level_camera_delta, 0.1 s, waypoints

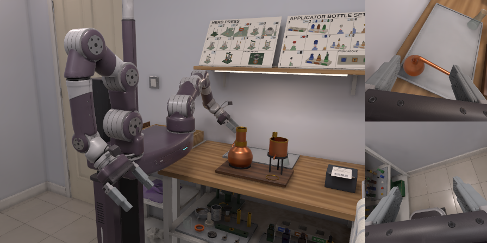R -129 405 793, 70 68 -23, -49 23 -84, 94. L 321 452 1744, 72 66 -20, -25 -1 -97, 91. Base. Camera 591, 0 23 97, 100 0 0

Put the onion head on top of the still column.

R500500499 L489530525501496500500 B500500500
